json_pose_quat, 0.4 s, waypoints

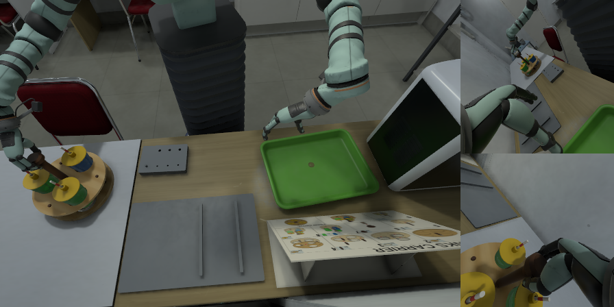R 324 -599 207, 1 -1 -100, 98 -18 1, 21, tips 13 18 104, 21 54 106, 7 49 104. L 525 92 268, 0 0 -100, 23 97 0, 81, tips 13 10 103, 17 -88 105, 3 -90 106. Base. Camera 829 -149 756, -51 14 -85, 33 94 -4
{"right": {"position": [0.324, -0.599, 0.207], "rotation": [0.005, 0.768, 0.640, 0.001], "gripper": 0.021, "thumb": [0.013, 0.018, 0.104], "index": [0.021, 0.054, 0.106], "middle": [0.007, 0.049, 0.104]}, "left": {"position": [0.525, 0.092, 0.268], "rotation": [0.001, 0.118, 0.993, -0.001], "gripper": 0.081, "thumb": [0.013, 0.010, 0.103], "index": [0.017, -0.088, 0.105], "middle": [0.003, -0.090, 0.106]}, "base": [0.000, 0.000, 0.000]}

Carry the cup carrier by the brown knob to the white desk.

{"right": {"position": [0.324, -0.599, 0.205], "rotation": [-0.001, 0.768, 0.640, 0.000], "gripper": 0.030, "thumb": [0.014, 0.014, 0.104], "index": [0.020, 0.059, 0.105], "middle": [0.009, 0.055, 0.104]}, "left": {"position": [0.525, 0.092, 0.267], "index": [0.017, -0.089, 0.105]}}
